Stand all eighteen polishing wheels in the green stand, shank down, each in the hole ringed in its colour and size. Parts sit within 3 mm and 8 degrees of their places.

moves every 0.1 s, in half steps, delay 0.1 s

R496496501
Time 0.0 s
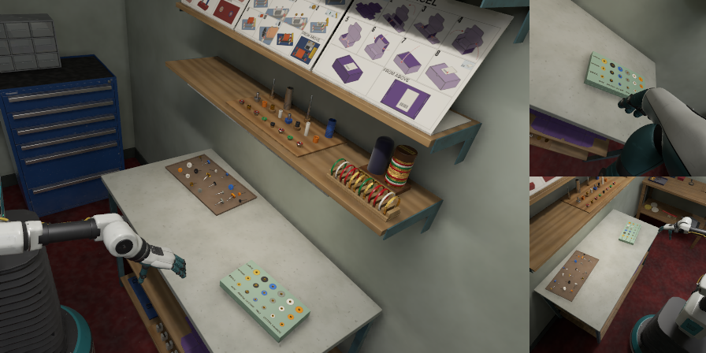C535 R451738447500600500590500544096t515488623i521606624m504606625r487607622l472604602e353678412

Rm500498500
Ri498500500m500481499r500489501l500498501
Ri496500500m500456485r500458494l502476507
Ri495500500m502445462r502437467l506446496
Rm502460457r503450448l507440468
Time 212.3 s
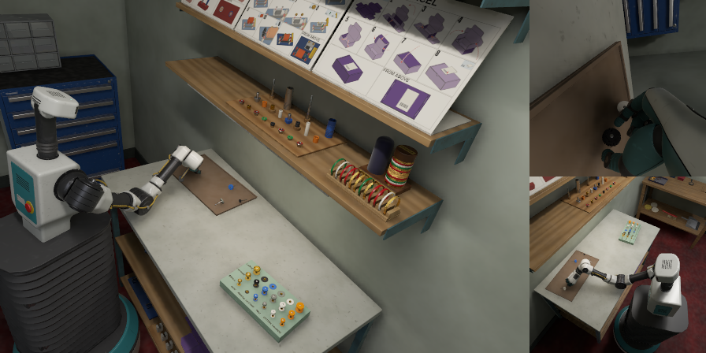C535 R449794668541577550423500564021t515522624i515572625m507544574r490540566l478539560e400775574

hold
hold
hold
R496496501
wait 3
Rt500504501i500495500
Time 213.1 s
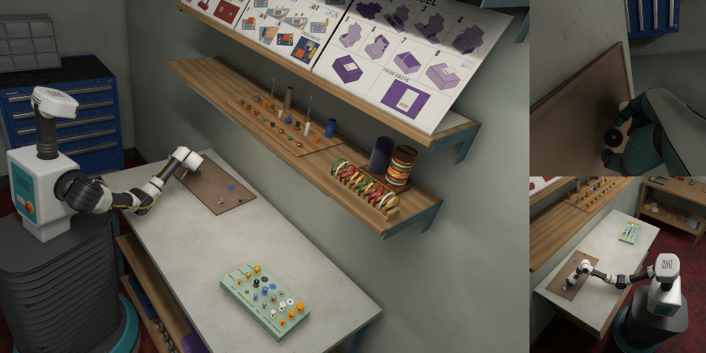C535 R449794669541577550423500564021t515522624i515572625m507544574r490540566l478539560e400775574

hold
Rt500504500i500495500
Rt500505500i500495500
Rt500505500i500495500
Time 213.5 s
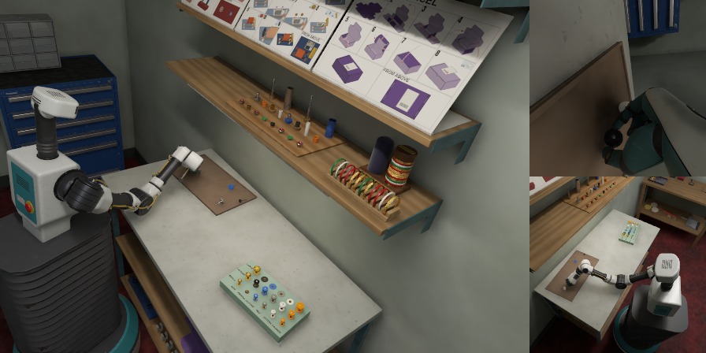C535 R449794669541577550423500564014t515526625i515567626m507544574r490540566l478539560e400775574

Rt499500500i500499500
R498496500t500504499i500495499r500500499
Rt501508497i501492497m500500497r500500497l501500497
R498492500t501508498
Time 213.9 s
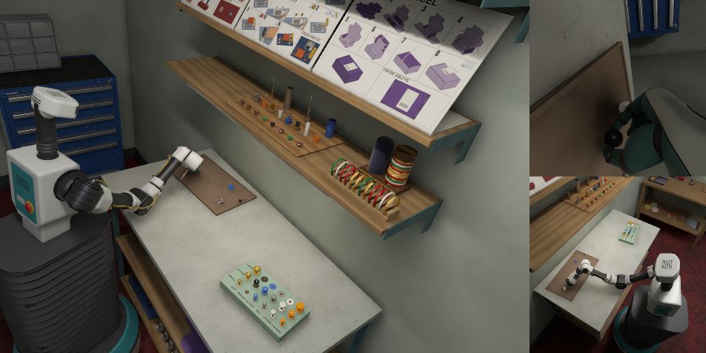C535 R449794669541577550423500564012t515527624i515565625m507544573r490540565l479539559e400775574

R498472498t501509498i501491498m500500497r500500497
R502444500500502500500m500500497r500500497l501501497
R525416501503512504500m500500497
R553406501506526507500m500500497r500500497l500500498
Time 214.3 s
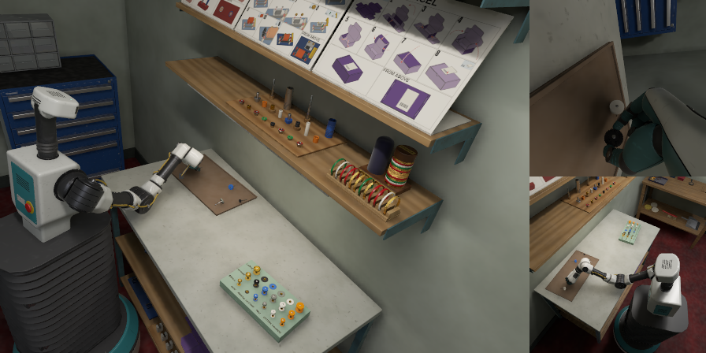C535 R451785669541577549425499566012t515527624i515565626m507544569r490540561l479540555e401772576

R578422484501542516500m500500497r500500497l500500498
R589450466497552525500
R588474450494556532500t500509498m500500497r499501498l500501498
R584484442493558534500
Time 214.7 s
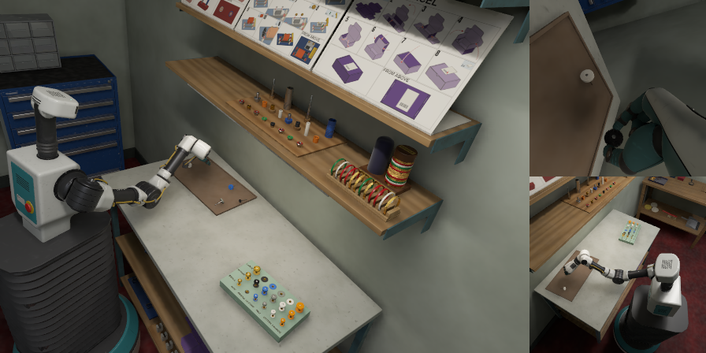C535 R467774663543584535450490586012t515527624i515565626m507544566r490540558l479540553e410766576

R579492437493558534500
R575496436495558534500m499501499r500502499l500501499
R570502433497558533500
R570502431497560533500
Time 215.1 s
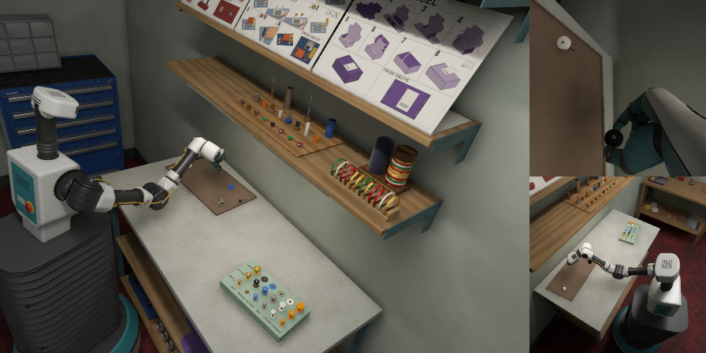C535 R481774652533593518484487598012t515527624i515565626m506544564r490542557l478541552e417764572

R565502430496560531500
R565502428498560529500
R561504427500560529500
R560504425502560528500
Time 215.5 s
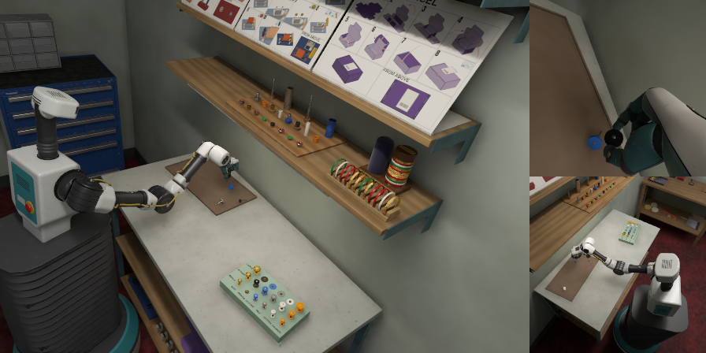C535 R495776635515599505532490594012t515527624i515565626m506545564r490542557l478541551e425763565

R556504423503562526500
R556504421503562524500
R553506420502562522500
R553504418504562522500
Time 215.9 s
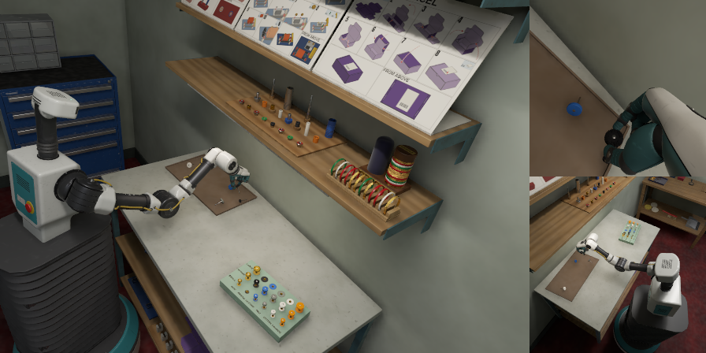C535 R505778622501600504565496576012t515527624i515565626m506545564r490542557l478541551e430763560

R550504416504564520500
R549504417506564519500
R548502415507566517500
R547502411507566513500
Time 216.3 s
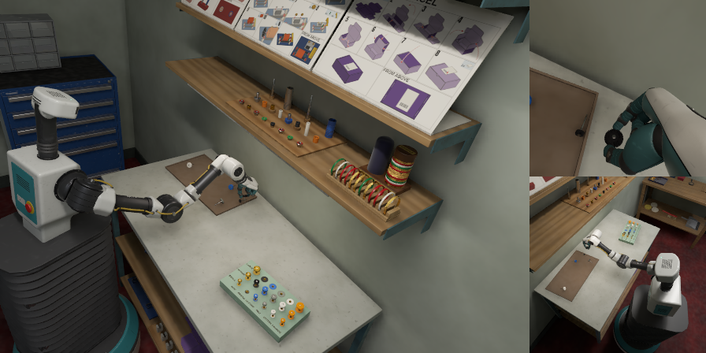C535 R516779604489599512593506537012t515527624i515565626m506545564r490542557l478541551e436762551

R545502407506566511500
R542502406506566511500
R540500406508566509500
R540498404507566507500
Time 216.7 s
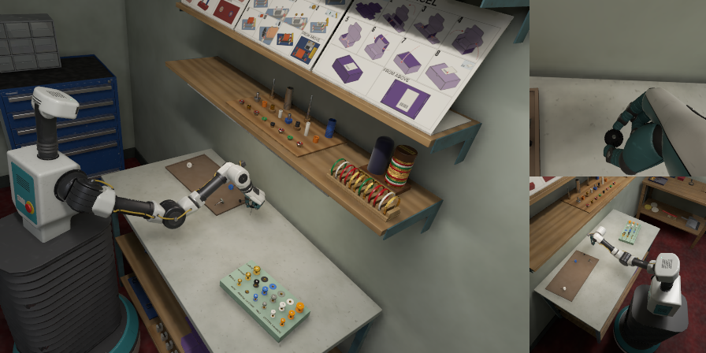C535 R526780586489597521599513493012t515527624i515565626m506545564r490542557l478541551e440762543

R537498401507566503500
R534498397506568501500
R530498396506568499500
R528494394505568497500
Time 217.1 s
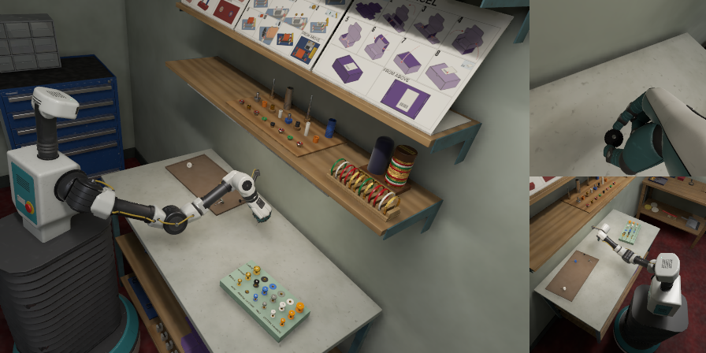C535 R534781567499596529586515451012t515527624i515565626m506545564r490542557l478541551e443762535

R523492393505566495500
R521492392505566493500
R517490391504566489500
R512488387502566487500
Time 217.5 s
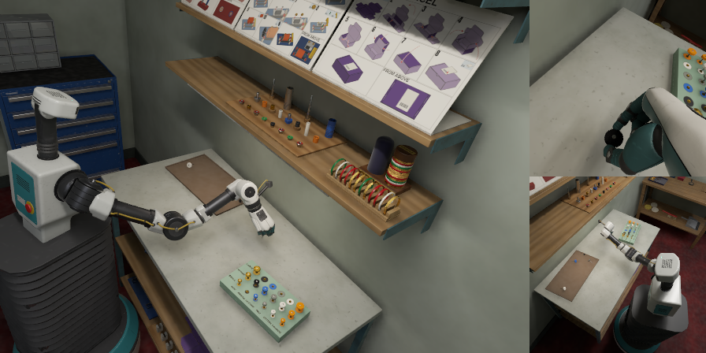C535 R539780549515594530561515422012t515527624i515565626m506545564r490542557l478541551e445762529

R508486386501566485500
R503484385499566484500
R497484386496564480500
R491484385494564479500
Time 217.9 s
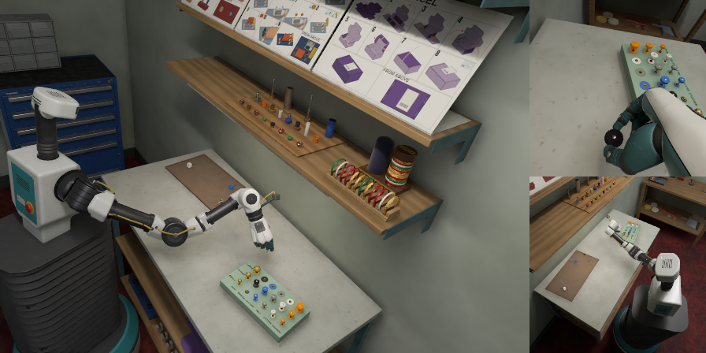C535 R542778523538591517518510402012t515527624i515565626m506545564r490542557l478541551e446761517

R482484381492564479500
R477488384490560480500
R471498408487546486500
R471508437487530495500
